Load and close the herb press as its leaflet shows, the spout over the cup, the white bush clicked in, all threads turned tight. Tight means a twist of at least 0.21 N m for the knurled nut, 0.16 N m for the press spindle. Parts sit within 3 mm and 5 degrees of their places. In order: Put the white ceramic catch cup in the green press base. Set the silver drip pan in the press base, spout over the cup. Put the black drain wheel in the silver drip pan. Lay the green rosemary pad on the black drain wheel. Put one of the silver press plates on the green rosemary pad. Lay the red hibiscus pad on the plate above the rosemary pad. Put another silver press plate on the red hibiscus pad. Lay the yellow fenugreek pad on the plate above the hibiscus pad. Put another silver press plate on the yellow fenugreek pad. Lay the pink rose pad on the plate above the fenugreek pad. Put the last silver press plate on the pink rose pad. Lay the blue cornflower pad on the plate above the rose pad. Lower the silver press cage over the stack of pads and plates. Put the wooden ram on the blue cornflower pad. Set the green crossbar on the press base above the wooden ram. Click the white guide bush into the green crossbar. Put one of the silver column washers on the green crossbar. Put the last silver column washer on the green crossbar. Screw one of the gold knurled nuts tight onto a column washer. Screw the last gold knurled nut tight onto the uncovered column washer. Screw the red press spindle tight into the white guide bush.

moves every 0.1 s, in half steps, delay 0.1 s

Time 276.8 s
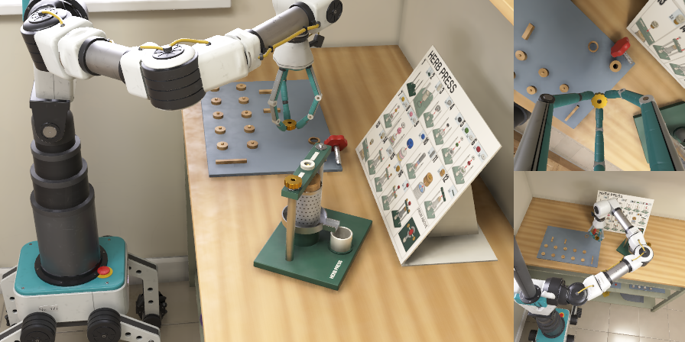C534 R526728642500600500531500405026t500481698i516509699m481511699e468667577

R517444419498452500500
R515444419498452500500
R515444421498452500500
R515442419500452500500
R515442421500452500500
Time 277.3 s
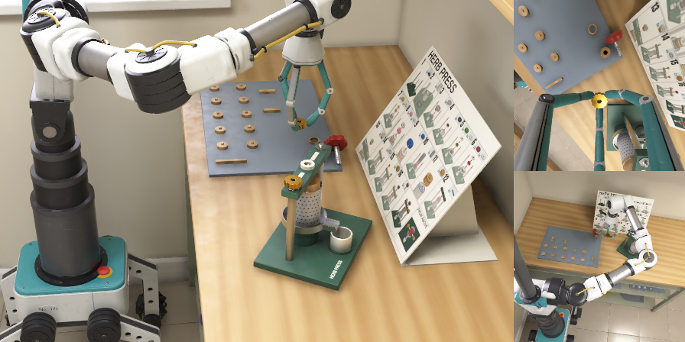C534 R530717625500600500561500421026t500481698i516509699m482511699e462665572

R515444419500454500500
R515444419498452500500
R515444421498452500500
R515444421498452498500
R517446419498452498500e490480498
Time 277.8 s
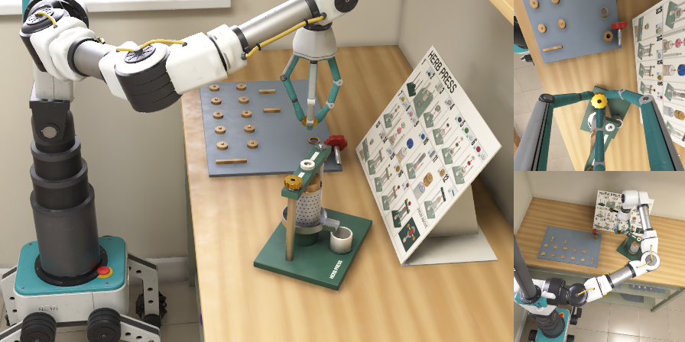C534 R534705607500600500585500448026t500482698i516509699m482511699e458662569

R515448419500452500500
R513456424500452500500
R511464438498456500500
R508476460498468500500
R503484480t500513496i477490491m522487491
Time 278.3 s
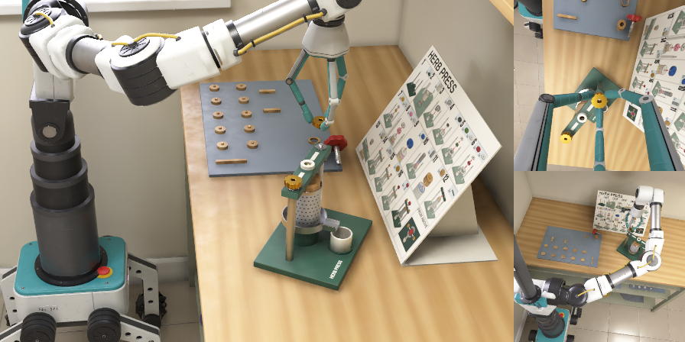C534 R537698593500600501597501475026t500482698i516509699m482511699e457659569

hold
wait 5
R498496504
hold
hold
R496508504
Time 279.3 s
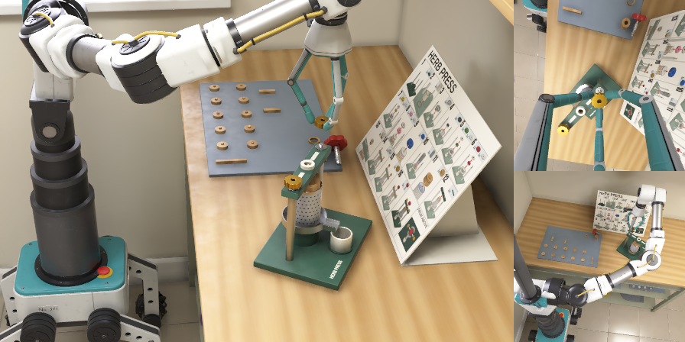C534 R537697591499600500598500480026t500481698i516509699m481511699e458659570

R496520502
R496534502
R498540500i478489492m523489492
R498540502
R496534502
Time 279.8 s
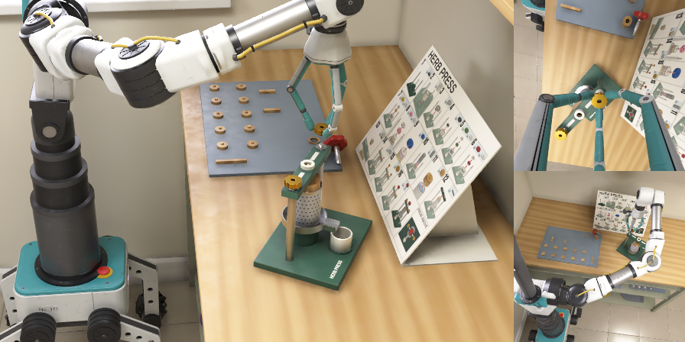C534 R537703591499600500598500480026t500481698i516509699m481511699e457662568

R496522502
R498510502
hold
hold
hold
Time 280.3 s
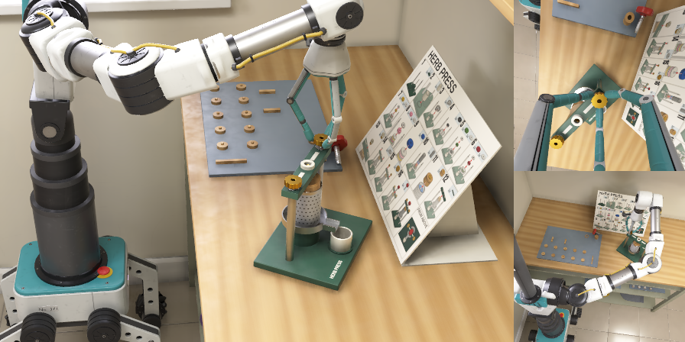C534 R537707591499600500598500480026t500481698i516509699m482511699e456663568

hold
hold
R498498502500544498500t500519494i471486488m529484488
R498498502500588498500t500520493i470485487m530483487
R498498502500622500500i469486486e498500500
R498498502500636500500m530482487
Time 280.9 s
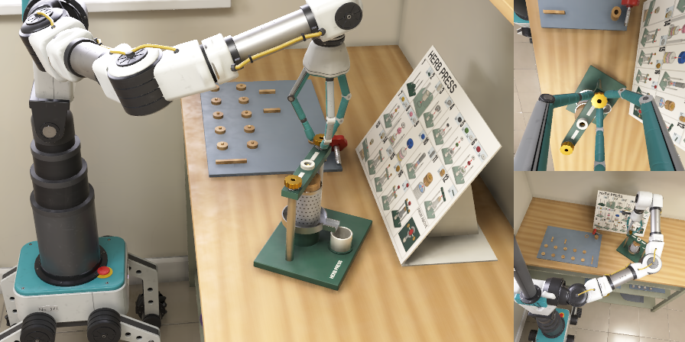C534 R537707591500600500589500454025t500482698i516508699m482511699e456663567

R496498502500642500500
R496498502500642500500
R496496502500642500500
R496496502500644500500e500496502
R496496502500644500500
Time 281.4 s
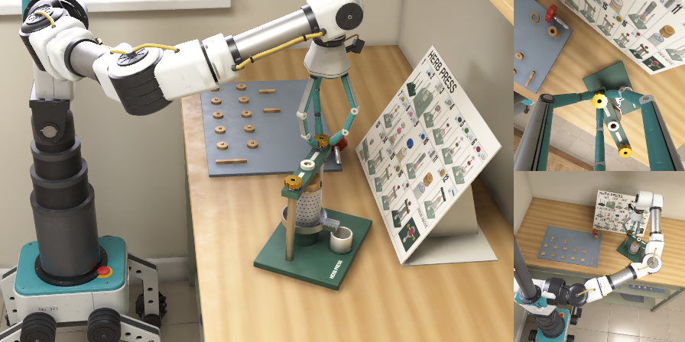C534 R538707591500600500510500401025t500482698i516508699m482512699e456663567

R494496502500644500500
R494496504500642500500
R494498504500642500500i468487487m529481487
R494498504500644500500
R496498504500644500500
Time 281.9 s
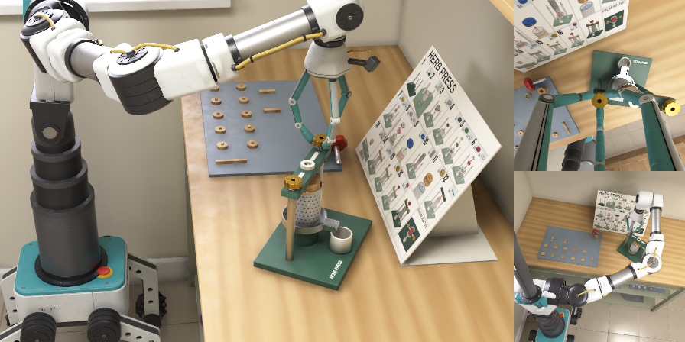C534 R538707591500600500421500438025t500482698i517508699m483511699e456663567

R496496504500644500500e498498500
R496496506500642500500
R496496506500642500500i467488487m528480487
R496498506500642500500
R498498506500644500500
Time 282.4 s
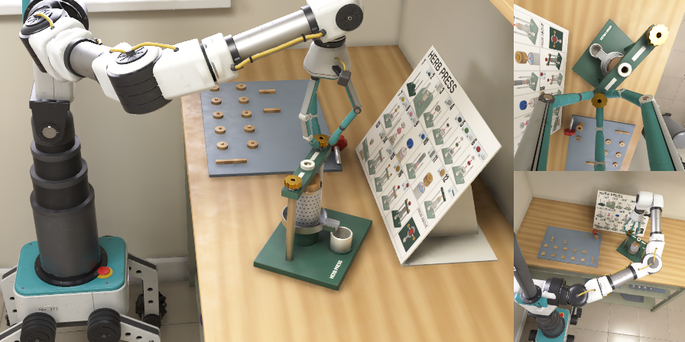C534 R537707590500600500406500533025t500481698i516508699m482511699e456662567

R498498506500644500500
R498496506500644500500e498500500
R500496506500642500500
R500496506500642500500
R500498504500642500500
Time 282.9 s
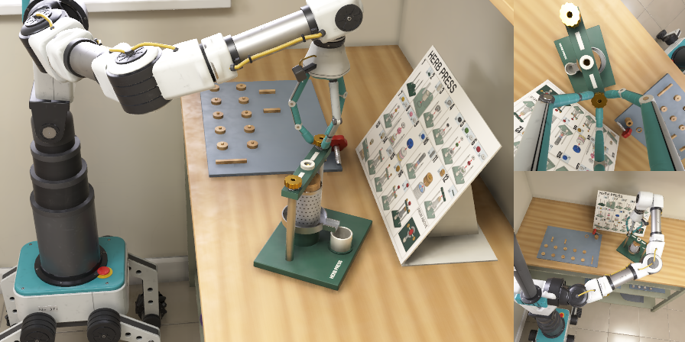C534 R537707590500600500478500597025t500481698i516508699m482510699e456662567

R500498504500644500500
R500498504498644500500e502496502
R500498504498644500500
R500496502498636500500
R500498502500598498500
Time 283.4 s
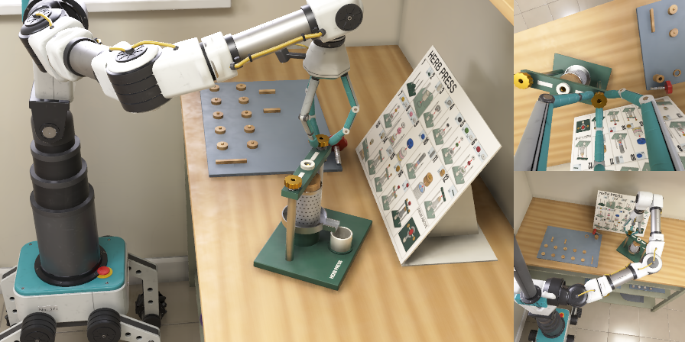C534 R537707591499600500577500564025t500481698i516509699m482510699e456662567

R500498500500548498500t500515496i475491491m522486491
R500498500500476498500t500505499i491497498m508495498
R500498500500418500500t500499500i501500500m499500500
R500498500500378500500i501500500m499501500
R500498500500360500500t500499500i501500500m499502500e502498502
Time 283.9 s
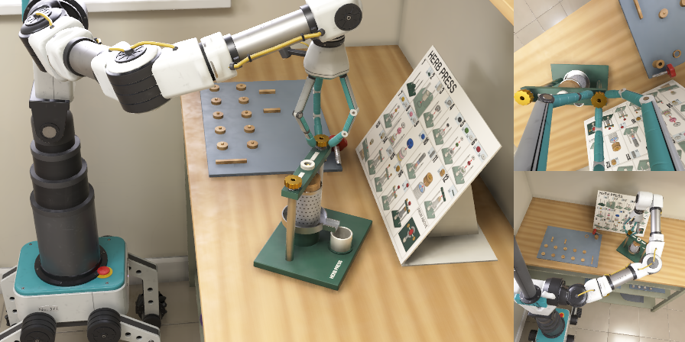C534 R537707591500600500574500568029t500479699i517510700m480510699e455662567

R498498502500354500500t500499500i501500500m498502500
R498496502500352500500t500498499i501500499
R498496504500352500500m499501500
R498498502500352500500
R498498502500352498500t500501500
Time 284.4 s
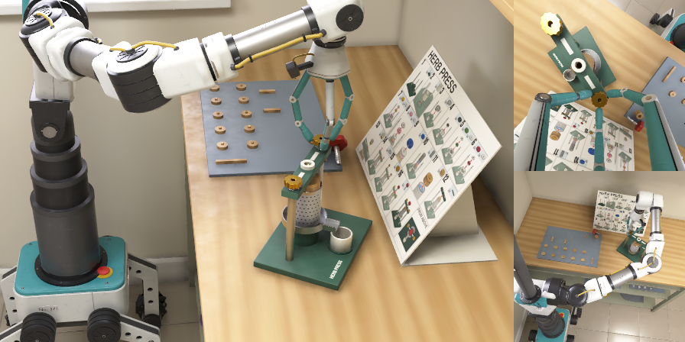C534 R537707591499600500481500598034t500477698i520511699m479512699e456662567

R496498502500354498500
R496496502500354498500e500498500
R496496502500354500500
R498496504500352500500i501500500
R498496504500352500500t500498501i502502500
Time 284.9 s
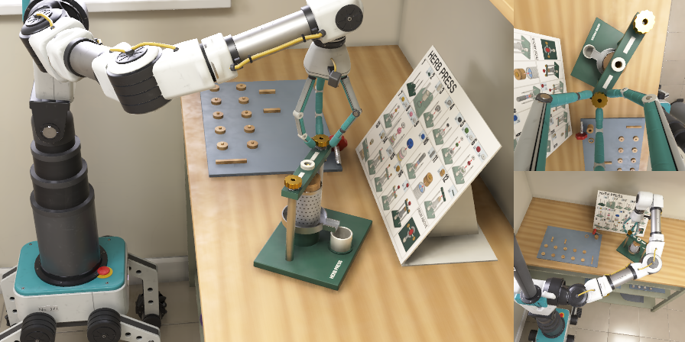C534 R537707591500600500406500534033t500478698i520511699m479512699e455662567

R498498502500352500500m499500500
R496498502500352500500t500498501
R496498502500352498500e502500500
R498496502500354498500
R498496502500354498500t500499500
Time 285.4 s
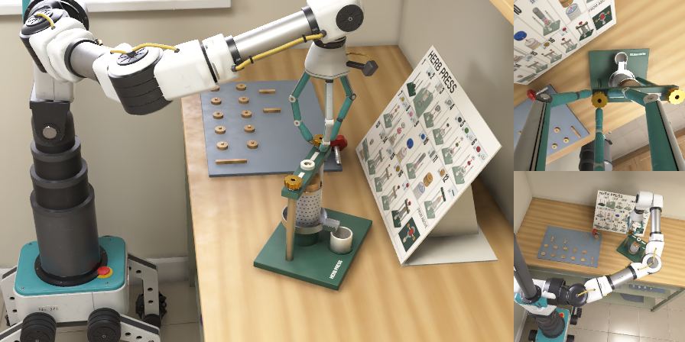C534 R537707591500600500430500428037t500476699i522513699m478512699e456663567

R498496502500354500500
R498498502500352500500
R498496502500352500500e504500502
R496496502500352500500
R496496502500352500500
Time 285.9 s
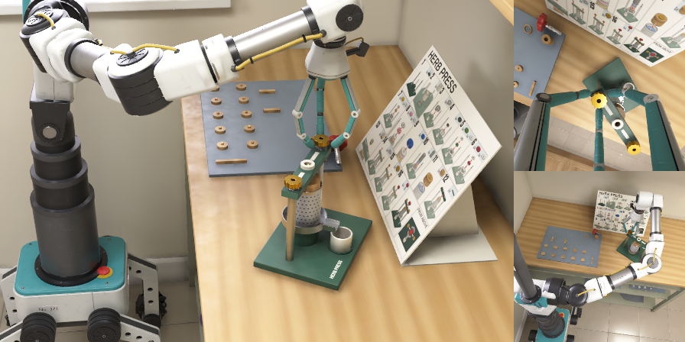C534 R538707591500600500516500401037t500475699i522513699m478512699e456663567

R496498504500352500500
R498498502500354500500t500502500i498499500m502499500
R498498502500354500500t500504500i497498500m504498500e498502500
R496498502500360500500i497498500m504498500
R496496504500398500500t500504500i497498500m504498500
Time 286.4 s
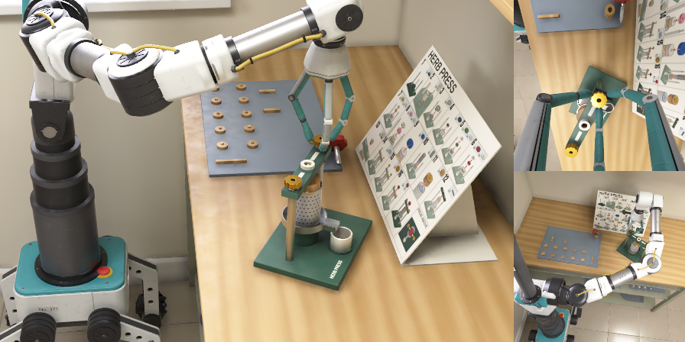C534 R537707591500600500593500463032t500477699i519511699m481511699e456663567

R498498502500442500500t500504500i497498500m504498500
Rt500499500i501500500m500501500
R498498502t500507498i490494497m511495497
Rt500517494i480488492m522489491
Rt500524492i472483488m530484487
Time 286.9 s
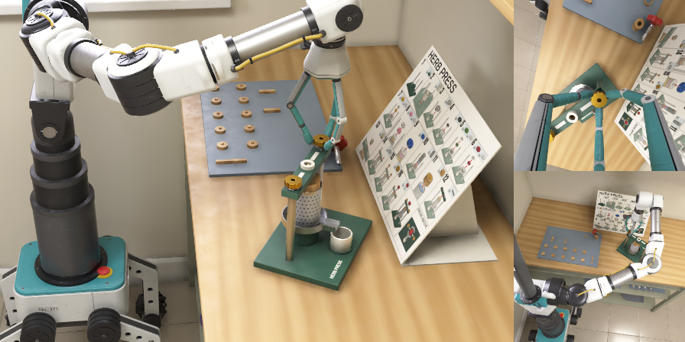C534 R537707591500600500600500497027t500480699i517510699m483509699e456663567

R498496502500526500500t500519493i477486490m525486489
R498496504500570500500t500515496i481488493m519489493
R498496504500610500500i481489493
R498496504500632500500e498500500
R498496504500642500500t500515495
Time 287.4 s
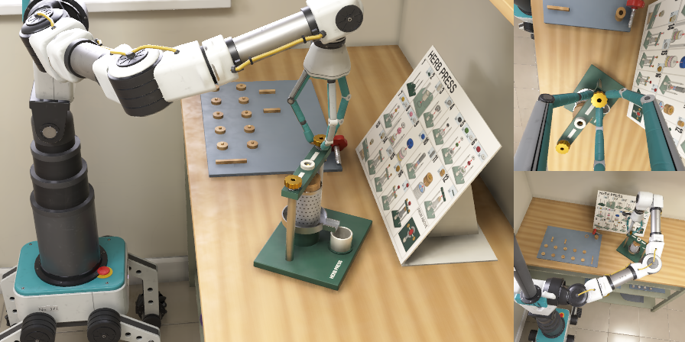C534 R537708591500600500591500459026t500480699i517510699m484510699e456663567

R498496504500646500500
R498496504498648500500t500517494i478488491m522486491
R498496502498648500500t500519493i475486489m525484489
R498496502500648500500t500522492i473484488m528482487e498498500
R498496502500648500500
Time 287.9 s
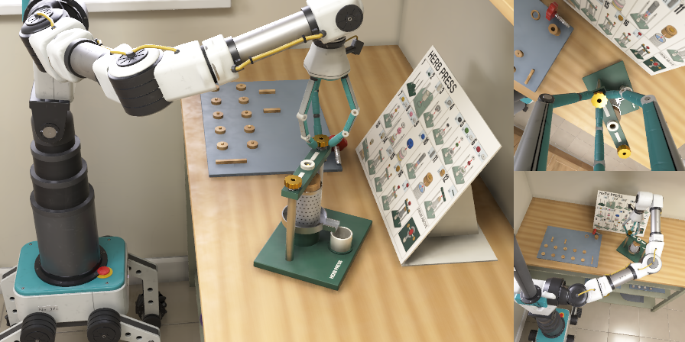C534 R537708591500600500502500400026t500481698i516510699m483509699e456663567

R498496502500648500500t500521493
R498496502500648500500
R498496502500648500500t500514496i481488493m519487492
R498496502498648500500t500515495i480487492m521486491e496498500
R498496502498648500500t500517495i477486491m524485490
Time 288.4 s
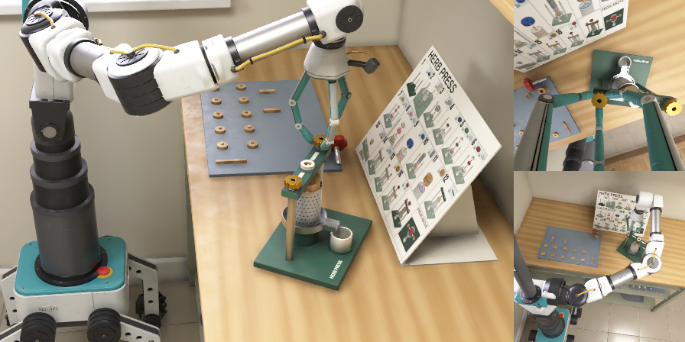C534 R537708591500600501421500439026t500481698i517510699m483510699e456663567

R498496504498648500500t500514496i482489493m519487492
R498496502500648498500
R498496502500648498500i481488493
R498496502500648500500
R498496502500648500500t500517495i478487491m522485491e502498502
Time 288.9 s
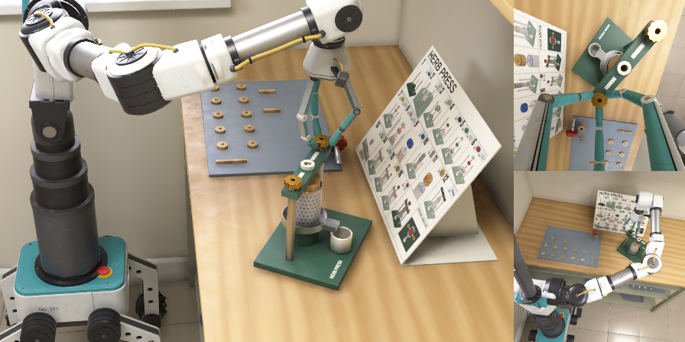C534 R537708591500600500407500537026t500480698i517510699m483510699e455663567

R498496502500648500500t500514496i481488493m519487492
R498496502500648500500
R498496502500648500500t500516495i478487491m522485491
R498496502500648500500t500519494i475486489m524484489
R498496502500648500500t500514495i480489492m518487492e502496502
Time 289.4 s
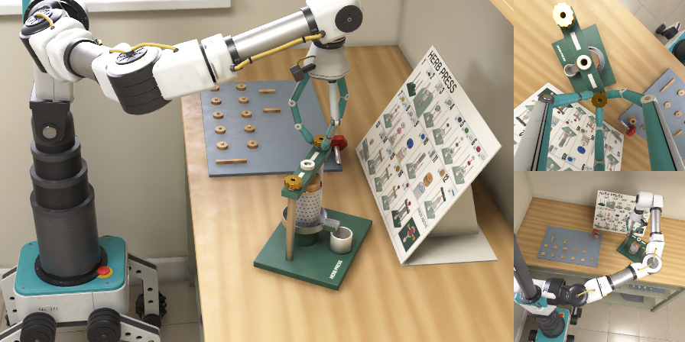C534 R537708591500600500485500599026t500480698i517510699m484510699e455663567

R498496502500648500500
R498496502500648500500t500514496
R498496502500648500500
R496496502500622500500
R496496502500578500500
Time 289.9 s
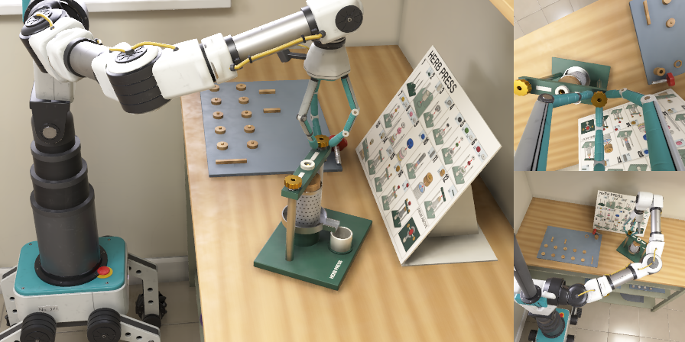C534 R537708591500600500582500557026t500480698i517509699m483509699e455662567

R496496502500514500500t500508498i490495497m509493497
R496496502500446500500t500500499i500500501m501500500
R498496502500394500500t500499500i501500500m499501500e502498502
R498496502500368500500t500498500i502500500
R498496504500356500500t500498500i502500499m499501499
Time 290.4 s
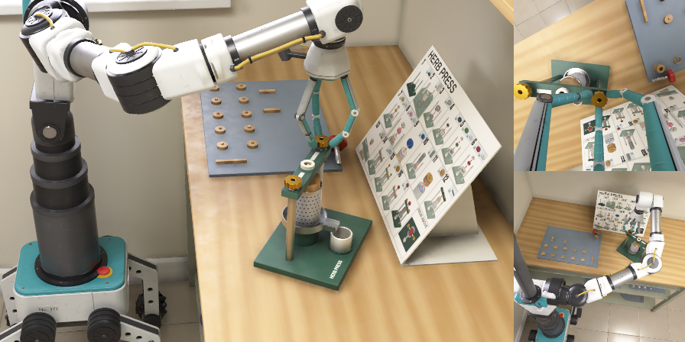C534 R537708591500600500560500580030t500478698i519511699m481510699e455662567

R496498504500354500500t500498500m499501500
R496498502500352500500t500499500i501500500m499501500
R498498502500354500500i502501500m498502500
R498496502500354498500e500500500
R498496502500352498500t500499501
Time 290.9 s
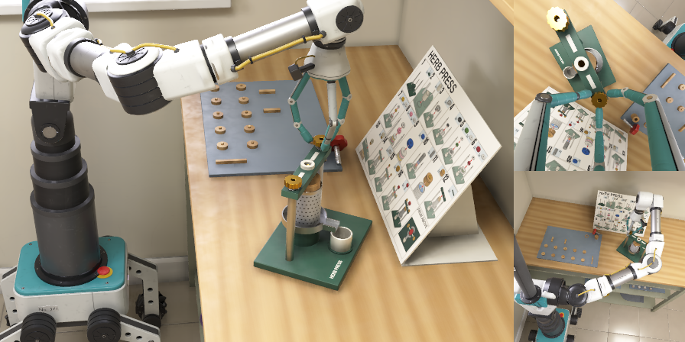C534 R537708591499600500472499596034t500476698i521512699m480511699e456663567

R496496502500352498500i501501501m499501501
R496498502500352500500t500499501
R498498502500354500500
R498496504500354500500e502502502
R498496504500352498500
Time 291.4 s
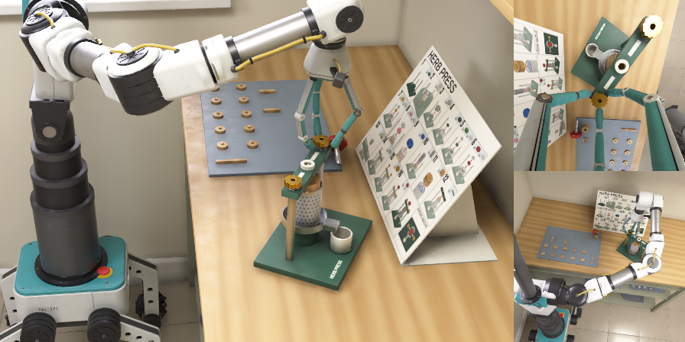C534 R537708591500600500403499525038t500475700i522513700m478513700e456663567

R498496502500352498500
R498496502500352498500
R496496502500352500500e498500500
R496496502500354500500
R498496502500354500500
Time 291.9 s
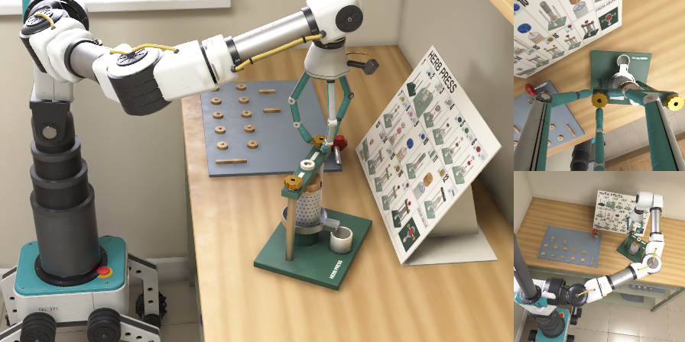C534 R537708591500600500429500429038t500475700i522513700m478513700e456663567

R498498502500354500500
R498498502500352500500
R498498502500352500500
R496496502500352500500e498500500
R496498504500352500500
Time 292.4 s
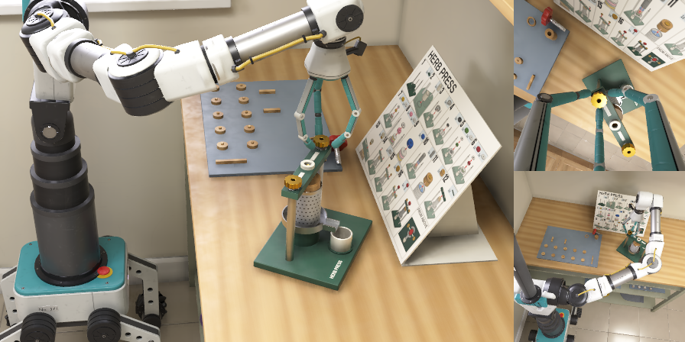C534 R537708591500600500525500403038t500475700i522513700m478513700e456663567

R496496504500352500500
R498496502500354500500t500505500i495497500m505497500
R498498502500354500500
R498498502500378500500t500505500i495497500m505497500
R498498502500420500500t500500499i495497500m501499500
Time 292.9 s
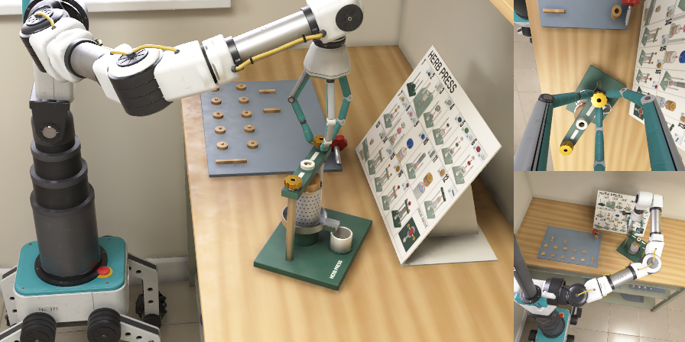C534 R537708591500600500598500479030t500478700i518511700m481510700e456664567

Rt500505499i494496498m507496498
Rt500515495i484489493m518491493
R496496502t500519494i480486491m523488491
hold
R496496502500508500500m521489492
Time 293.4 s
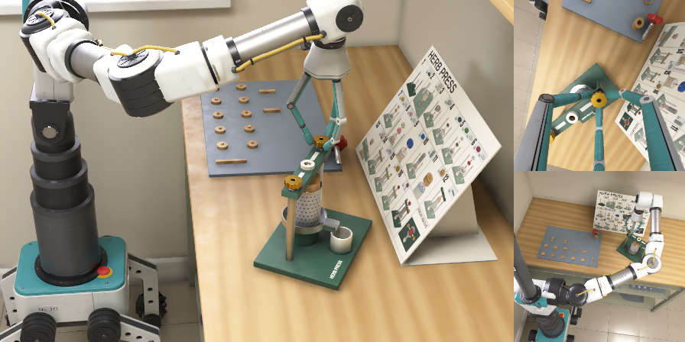C534 R537708591500600500600500496026t500480699i516510700m483509699e456664567

R498496502500546500500e500494502
R498496502500590500500
R498496504500624500500
R498496504500640500500
R498496504500644498500
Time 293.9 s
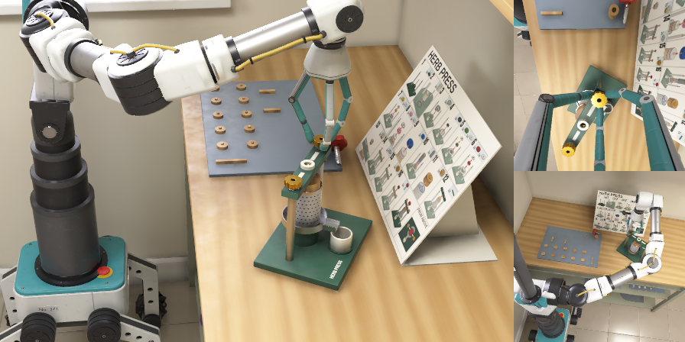C534 R537708591500600500586500449026t500480699i517509700m484510699e456663567

R498496504500646500500i479488491m520487492
R498496504500646500500t500519494i476486490m522485490e498500500
R498496504500648500500t500521493i473484488m525483489
R498496504498648500500t500522492i472483487m527483487
R498496504498648500500t500523492i471482487m529482487
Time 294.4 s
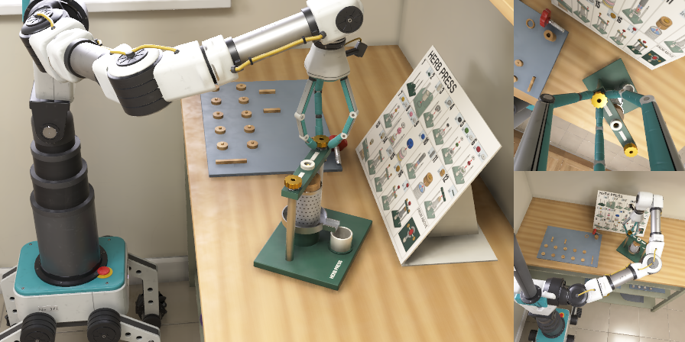C534 R537708591500600500501500400026t500481699i516510699m483510699e456663567

R498496504500648500500i471482486
R498496502500648500500e496496500
R498496502500648500500
R498496502500648500500
R498496502498646500500
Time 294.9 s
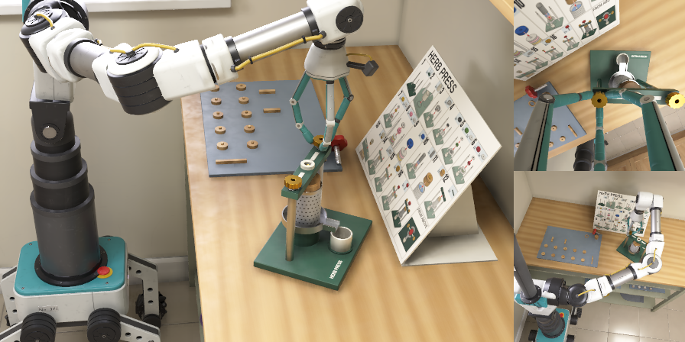C534 R537708591499600500414500448025t500481699i516510699m484510699e456663567

R498496502498646500500
R498496502498648500500
R498496502500648498500
R498496502500648498500e500498500
R498496502500648500500
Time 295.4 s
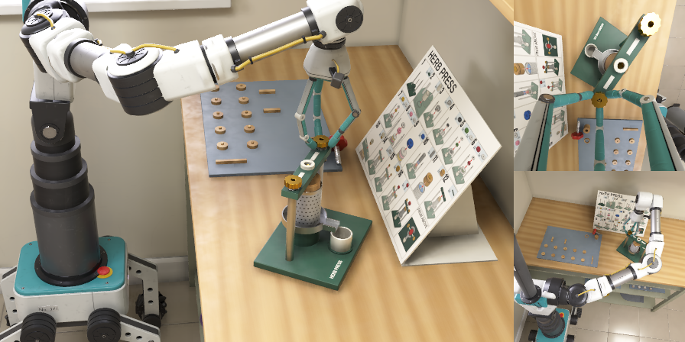C534 R537708591500600500417500556025t500481699i517510699m484510699e455663567

R498496502500648500500
R498496502500648500500m528481486
R498496502500648500500
R498496502500648500500e502494502
R498496502500646500500
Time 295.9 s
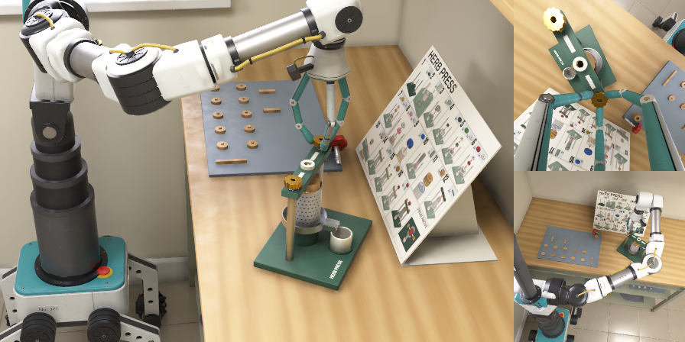C534 R537708591500600500496500600025t500481699i517510699m484510699e455663567

R498496502500646500500m527481487
R496496502500646500500
R498496502500640500500
R496496502500602500500
R496496502500550500500t500517494i477487490m520485491
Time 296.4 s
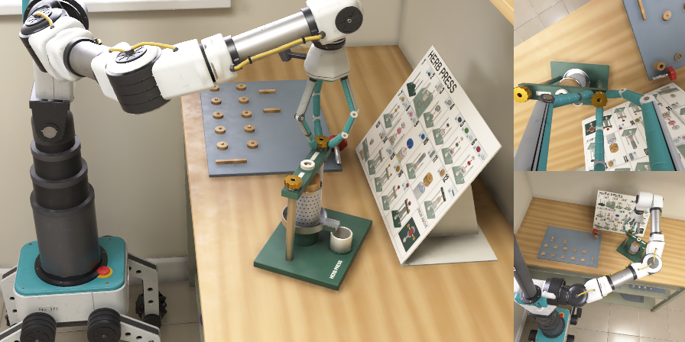C534 R537708591500600500582500558025t500480699i517509699m484510699e455662567

R498494502500478500500t500506499i492495498m507495498
R498494504500418500500t500499500i501500500m500501500
R498496502500378500500t500499500m499501500
R496496502500362500500t500499500i502500500m499501500e502498502
R496496502500356500500t500498500i502500500m499501500
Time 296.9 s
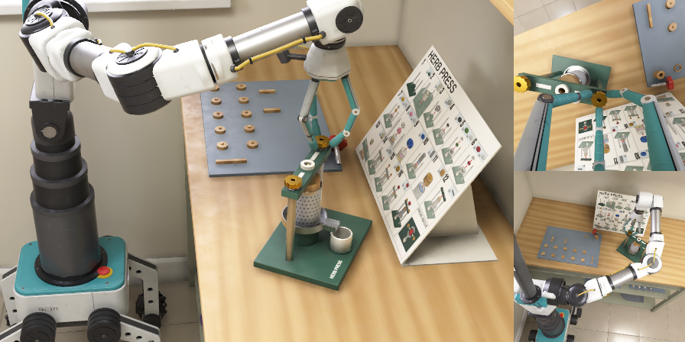C534 R537708591500600501559500580030t500478699i518511700m482510700e455663567

R498496504500354498500t500497500i502501500m498502500
R498498504500352498500t500498500
R498498502500352500500i502501500m498502500
R496498502498352500500
R498496502498354500500e500496502
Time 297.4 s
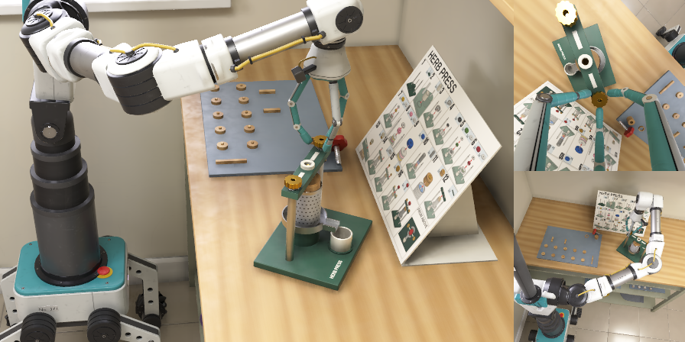C534 R537708591500600501462499592036t500476699i521512700m479513700e456663567

R498496502500354498500t500499501m499500500
R498496502500352500500
R496498502500352500500t500499500
R496498502500352500500
R496496504500352500500
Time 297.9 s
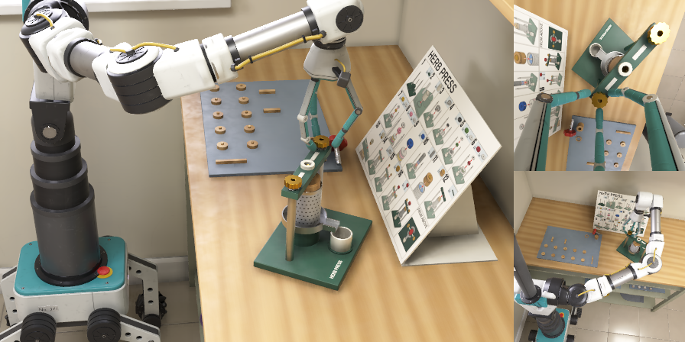C534 R537708591500600500401500514038t500475700i522512700m478513700e456662567

R498496502500354500500
R498496502500354500500e498500500
R498496502500354500500
R496496502500352500500
R496498502500352500500
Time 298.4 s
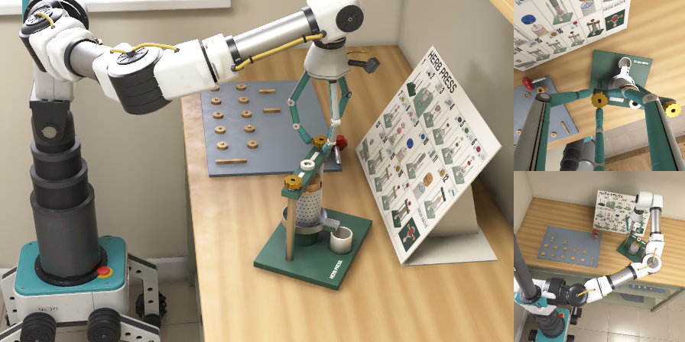C534 R537708591500600500445500416038t500474699i522512700m478513700e456663567

R498498502500352500500
R498498502502352500500
R498496502502352500500e498502500
R498498502500354500500
R498496502500354500500
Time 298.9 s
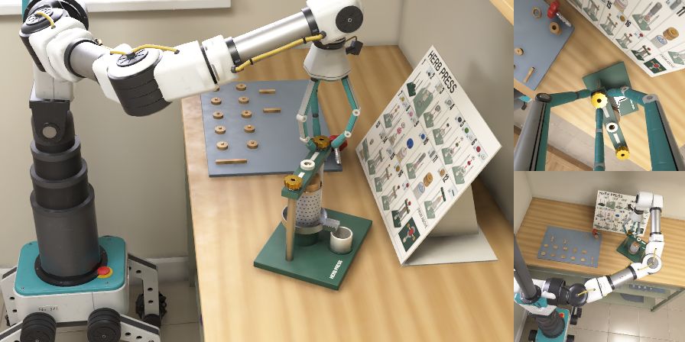C534 R537708591500600500535500406038t500474699i522512700m478513700e456663567

R496498504500354500500t500502500i496498500m503498500
R498496504500352500500t500505500i495497500m505497500
R496498502500360500500i495497500
R498496502500398500500t500505500i495497500m505497500
Rt500504499i494496498m506497498
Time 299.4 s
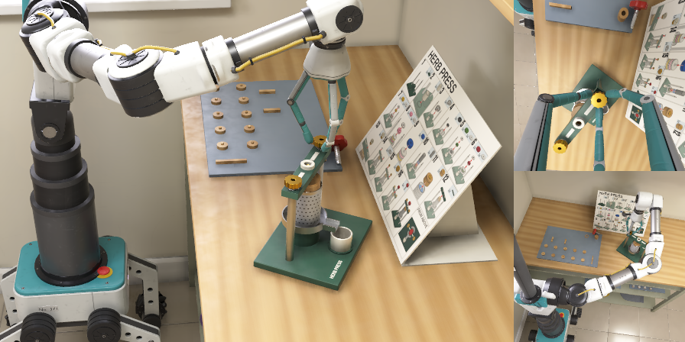C534 R537708591500600500598500479030t500478700i518511700m481510700e456664567

R498496502500476500500t500512496i483489493m517491494
Rt500521492i473483487m527486488e500494502
Rt500523491i471481486m530485487
hold
Ri472480486
